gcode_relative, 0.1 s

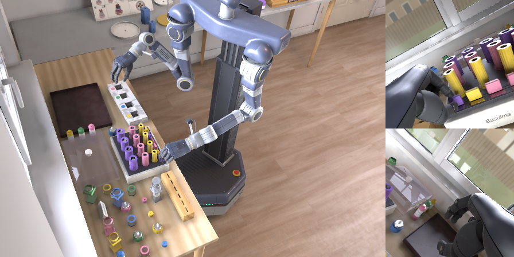R 362 -342 232, 41 -4 -91, 91 -8 42, 41, tips 15 19 124, 24 75 126, 6 75 125, -10 40 66, -22 39 60. L 486 54 76, 39 -37 -84, -83 26 -50, 0, tips 15 -38 124, 16 -57 126, 7 -45 62, -11 -43 56, -22 -42 51. Base. Camera 1264 761 1442, -55 -39 -74, -64 77 7

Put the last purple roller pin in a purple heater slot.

T1 G91 G1 X20.7 Y8.5 Z-5.9 A0.0 B1.6 C0.7 S40.4
T2 G91 G1 X-0.4 Y-0.1 Z13.0 A0.5 B0.7 C-0.2 S0.0
T2 M100 (thumb) 0.0 2.2 0.5
T2 M100 (index) -0.2 -2.8 0.6
